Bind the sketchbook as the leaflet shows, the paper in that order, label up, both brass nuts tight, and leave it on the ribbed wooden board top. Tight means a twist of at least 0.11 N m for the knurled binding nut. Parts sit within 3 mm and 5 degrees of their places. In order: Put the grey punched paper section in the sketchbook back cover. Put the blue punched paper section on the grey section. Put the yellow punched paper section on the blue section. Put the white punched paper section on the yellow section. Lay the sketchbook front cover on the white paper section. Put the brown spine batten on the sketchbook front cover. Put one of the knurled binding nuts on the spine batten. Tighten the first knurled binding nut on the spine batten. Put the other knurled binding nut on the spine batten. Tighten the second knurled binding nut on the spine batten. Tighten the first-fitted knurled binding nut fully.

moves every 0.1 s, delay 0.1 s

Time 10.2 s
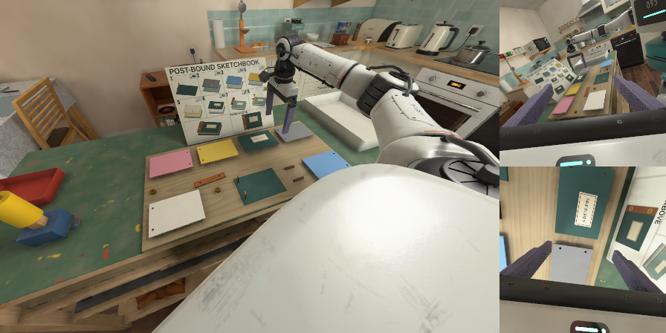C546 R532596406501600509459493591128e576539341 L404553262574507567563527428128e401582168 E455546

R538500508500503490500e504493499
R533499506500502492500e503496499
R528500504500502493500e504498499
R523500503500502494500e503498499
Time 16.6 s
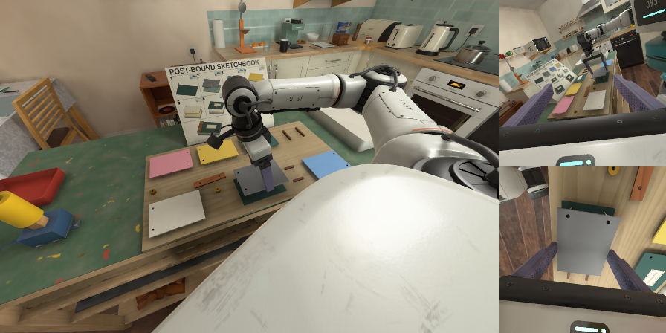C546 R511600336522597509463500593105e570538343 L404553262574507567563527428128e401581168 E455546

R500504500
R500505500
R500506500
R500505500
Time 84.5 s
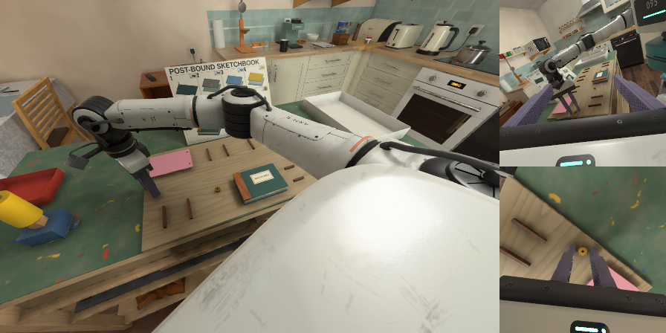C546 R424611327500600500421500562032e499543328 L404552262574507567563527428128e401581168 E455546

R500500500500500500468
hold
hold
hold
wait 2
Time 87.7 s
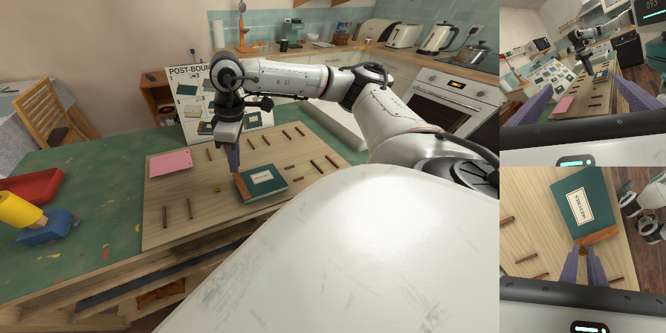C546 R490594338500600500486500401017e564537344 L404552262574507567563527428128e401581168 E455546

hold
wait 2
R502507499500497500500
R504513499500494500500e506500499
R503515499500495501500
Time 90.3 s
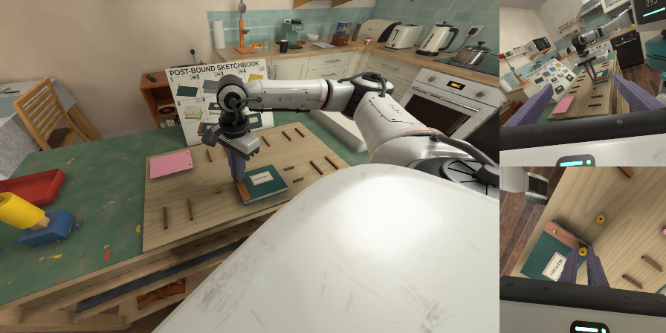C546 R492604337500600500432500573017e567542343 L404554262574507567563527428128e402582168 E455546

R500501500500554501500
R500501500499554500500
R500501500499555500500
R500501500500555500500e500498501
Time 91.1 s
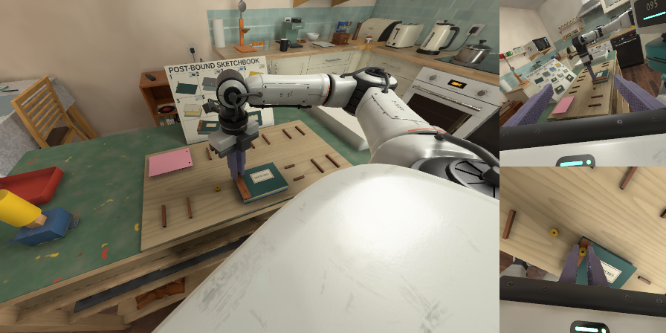C546 R492602337500600500579500561016e567539344 L404551262574507567563527428128e401581168 E455546

R500501500500555500500
R500501500500555500500e501497500
R500501500499555501500
R500501500499555501500
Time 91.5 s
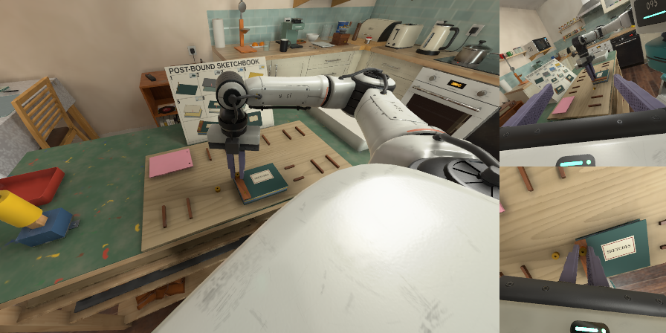C546 R492603337500600500598500482016e567541344 L404552262574507567563527428128e401582168 E455546

R500501500500555500500
R500501500500554499500
R500501500499550500500
R500500500499532500500
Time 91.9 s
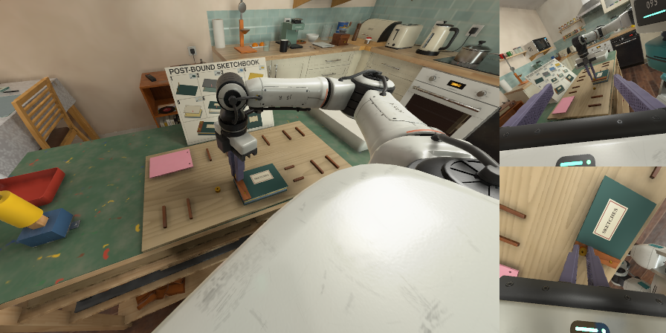C546 R492603337500600500554501416016e567541344 L404553262574507567563527428128e401581168 E455546

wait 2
R500500500500500500500
hold
R500500500500500500511
hold
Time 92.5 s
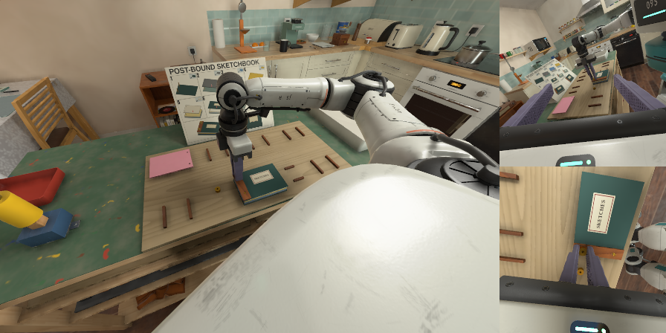C546 R492603337500600500537500407016e567541344 L404552262574507567563527428128e401581168 E455546

hold
hold
R500500500500496500500
R500500500500477500500
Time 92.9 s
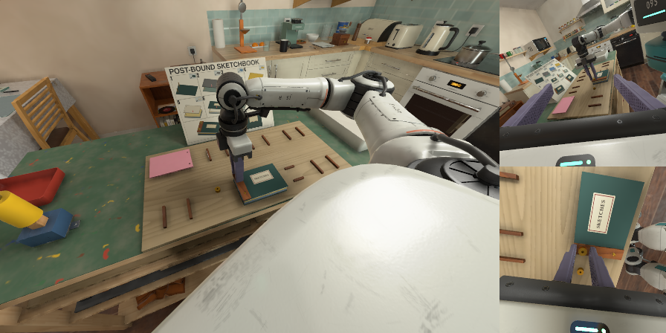C546 R492603337500600500538500407027e567541344 L404553262574507567563527428128e401581168 E455546

R500500500500456500500e501498500
R500500500501447500500
R500500500501446500500
R500500500500446500500
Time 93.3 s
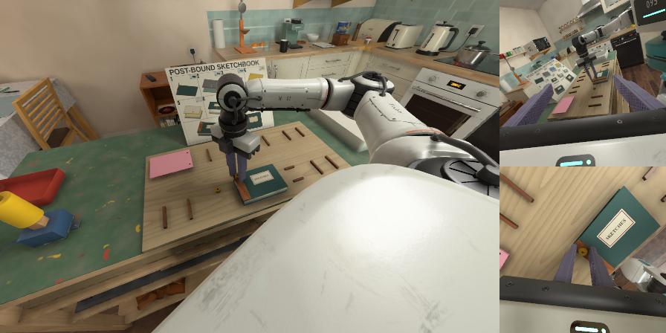C546 R492604337500600500586500449027e567541344 L404553262574507567563527428128e401582168 E455546

R500500501500445500500e501498500
R501500500500445500500
R500500500500446500500
R500500500500446500500
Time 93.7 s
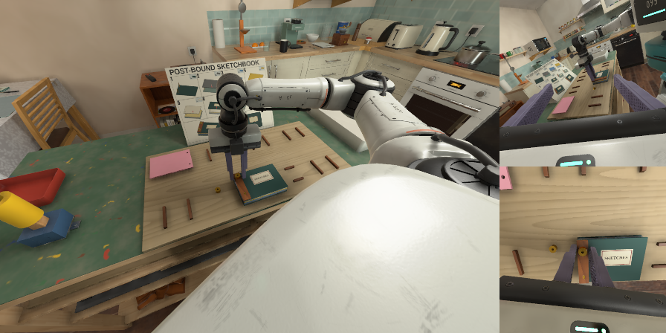C546 R492604337500600500596500529027e567541344 L404553262574507567563527428128e401582168 E455546

R500500500501445500500
R500500500501445500500e501498500
R500500500500445500500
R500500500500446500500
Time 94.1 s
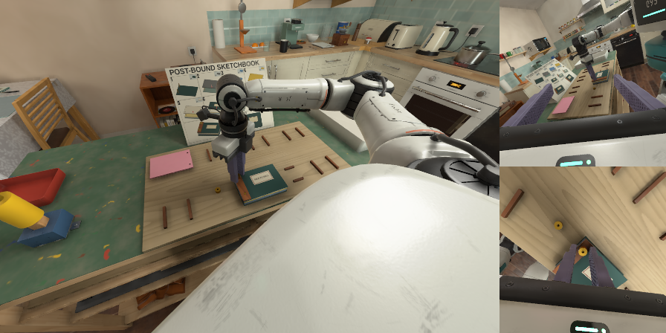C546 R492604337500600500542500591027e566541344 L404553262574507567563527428128e401582168 E455546

R500500500500446500500
R500500500500445500500
R500500500500445500500e501498500
R500500500500445500500
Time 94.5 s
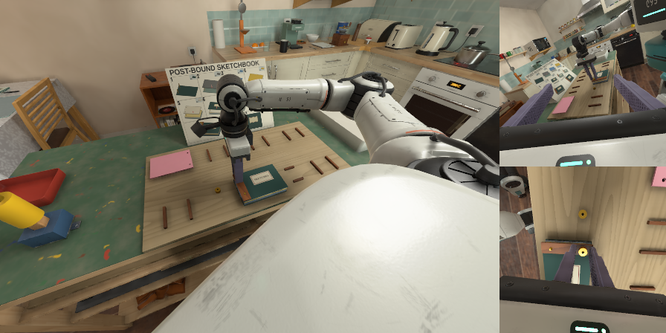C546 R492604337500600500461500592027e567542343 L404553262574507567563527428128e401582168 E455546

R500500500500446500500
R500500500500446500500
R500500501500445500500
R500500500500445500500e501498500
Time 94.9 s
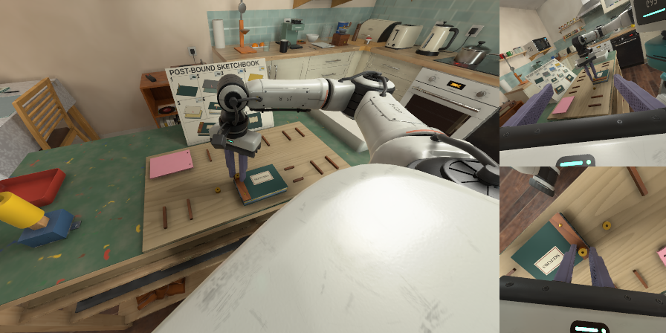C546 R492604337499600500406499534027e567541343 L404553262574507567563527428128e401582168 E455546

R500500500501446500500
R500500500501446500500
R500500500500445499500
R500500500500445499500
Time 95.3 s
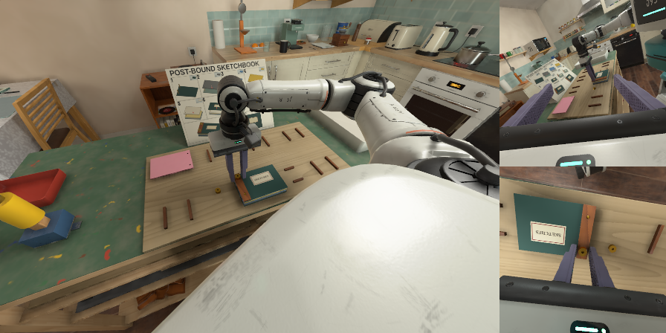C546 R492604337499600500412499453027e567542343 L404554262574507567563527428128e402582168 E455546

R500500500501445500500
R500500500501445500500e501497501
R500500500500449500500
R500499500500469500500
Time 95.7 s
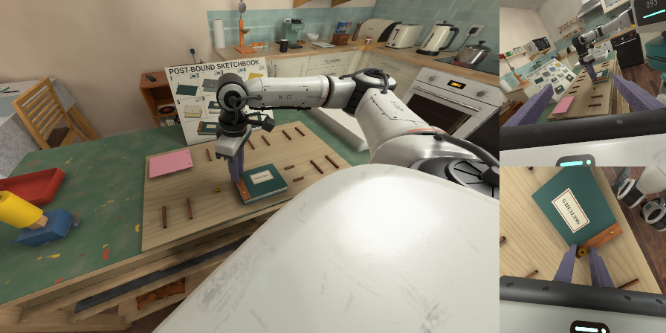C546 R492602337500600500475500403027e567539344 L404552262574507567563527428128e401580168 E455546

R500499500500490500500
hold
R500501500500500500473
hold
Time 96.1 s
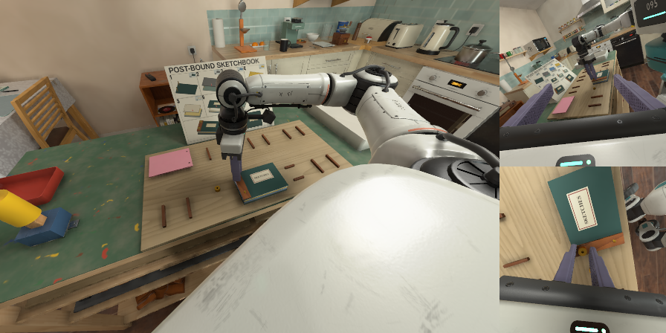C546 R492602337500600500493500400027e567539344 L404551262574507567563527428128e401581168 E455546

hold
hold
hold
hold
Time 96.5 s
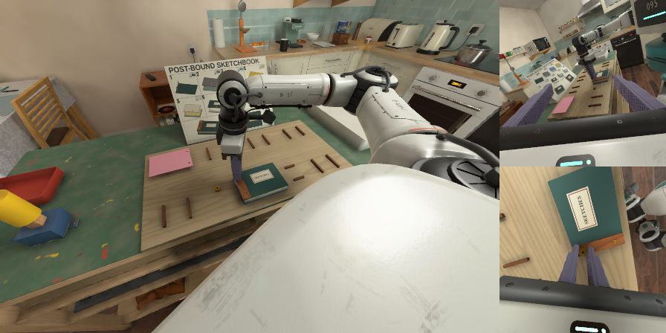C546 R492602337499600500493500400017e567539344 L404551262574507567563527428128e401581168 E455546

R500500500500504500500
R500500500500523500500
R500500500500544500500
R500500500500553500500
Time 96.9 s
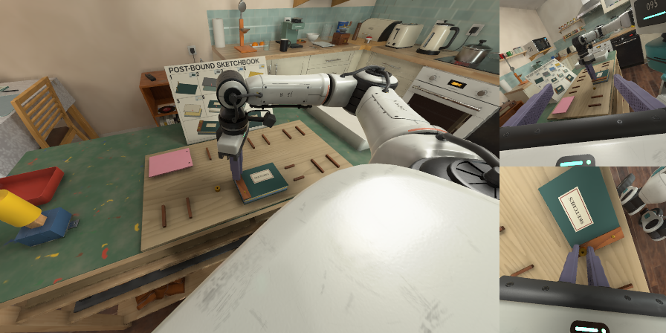C546 R492602337500600500469500405017e567539344 L404551262574507567563527428128e401581168 E455546

R500500500499554500500
R500500500499554500500e500497500
R500500500500555500500
R500500500500555500500
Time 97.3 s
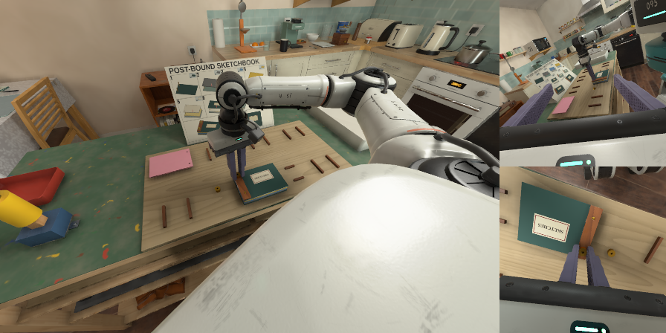C546 R492603337500600500409500458017e567540344 L404552262574507567563527428128e401582168 E455546

R500500500500555500500
R500500500500555501500
R500500500500554501500
R500500500499554500500e502499500
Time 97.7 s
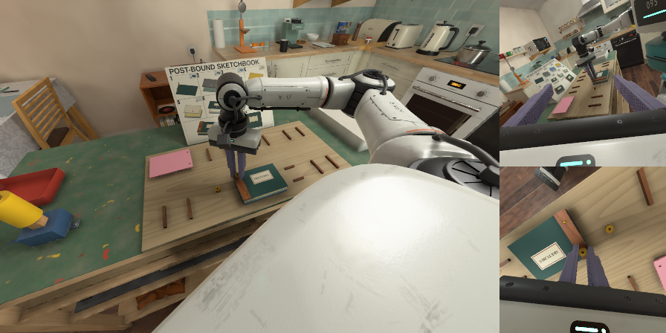C546 R492603337500600501408500539017e566540344 L404553262574507567563527428128e401581168 E455546

R500500500499555500500
R500500500500555500500
R501500500500555500500
R501500500500555500500e501497500
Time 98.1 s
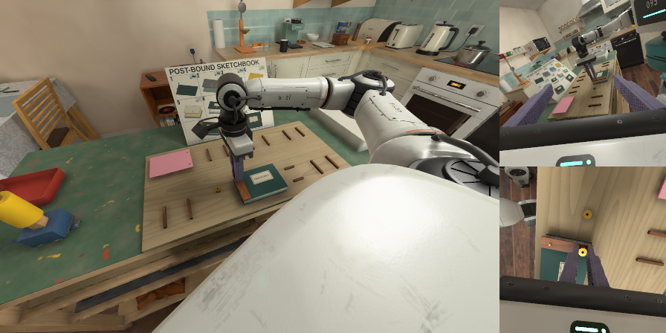C546 R492603337500600500467500594017e566541344 L404553262574507567563527428128e401581168 E455546

R500500500500554500500
R500500500500554500500
R500500500500555500500
R500500499500555500500
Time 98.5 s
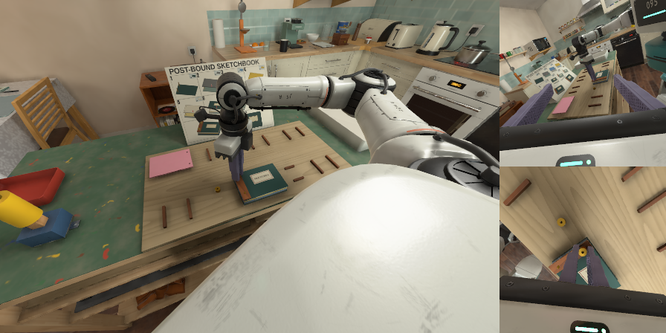C546 R492603337500600500548500588017e567540344 L404552262574507567563527428128e401581168 E455546

R500500499500555500500
R500500500500554500500
R500500500500554500500e501499500
R500500500500555500500
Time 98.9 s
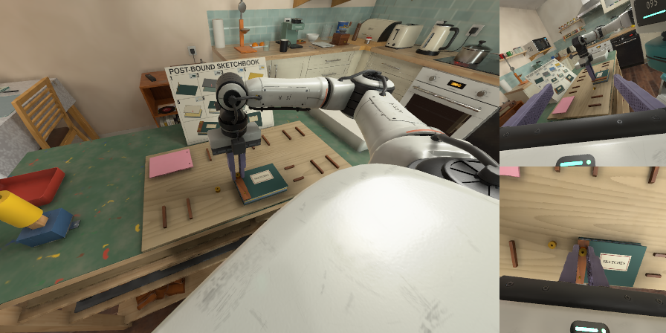C546 R492603337500600500597500524017e566541344 L404552262574507567563527428128e401581168 E455546

R500500500500555500500
R500500500500555501500
R500500500500555501500e501497500
R500500500500555500500
